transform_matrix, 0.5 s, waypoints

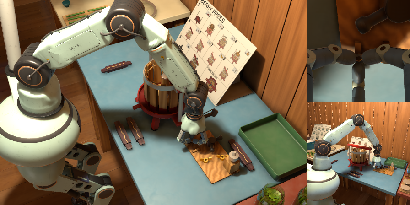R 417 -303 27, 0 0 -100, -47 -88 0, 10, tips 0 -13 133, 12 7 133, -11 6 133. Base. Camera -53 -998 1136, 28 62 -73, 91 -42 -1
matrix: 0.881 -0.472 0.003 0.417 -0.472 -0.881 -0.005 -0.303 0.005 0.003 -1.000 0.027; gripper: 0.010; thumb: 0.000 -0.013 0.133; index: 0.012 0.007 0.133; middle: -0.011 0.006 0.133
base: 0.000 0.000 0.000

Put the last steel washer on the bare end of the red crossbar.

matrix: 0.881 -0.472 0.002 0.415 -0.472 -0.881 -0.004 -0.291 0.004 0.002 -1.000 0.218; gripper: 0.000; thumb: 0.000 -0.009 0.130; index: 0.007 0.004 0.129; middle: -0.006 0.003 0.130
